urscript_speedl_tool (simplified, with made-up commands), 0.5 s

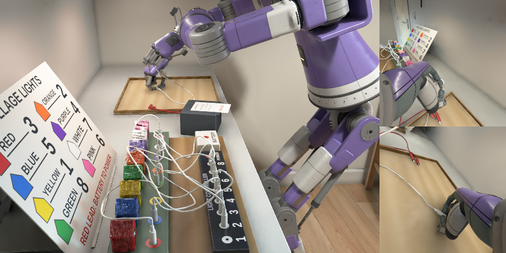R -146 464 1439, 0 100 0, -79 0 -61, 0, tips 18 36 105, 20 56 105, 6 43 69, -10 40 61. L -148 292 1208, -62 74 25, 38 0 93, 0, tips 14 -36 106, 19 -56 110, 6 -45 63, -10 -42 56. Base. Camera 465, -1 40 92, 100 1 0

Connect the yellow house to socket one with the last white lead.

right: speedl(in_tool([0.000, 0.000, -0.022, 0.00, 0.00, 0.00]), a=5)
right: rq_move(255)
right: set_thumb([0.001, 0.007, -0.005])
right: set_index([0.002, -0.009, -0.006])
right: set_middle([0.000, 0.000, -0.008])
right: set_ring([0.000, 0.002, -0.006])
left: speedl(in_tool([0.007, -0.002, -0.010, 0.00, 0.00, 0.00]), a=5)
left: rq_move(255)
left: set_thumb([0.000, 0.000, 0.000])
left: set_index([0.000, 0.000, 0.000])
left: set_middle([0.000, 0.000, 0.000])
left: set_ring([0.000, 0.000, 0.000])
set_base([0.000, 0.000, 0.000])
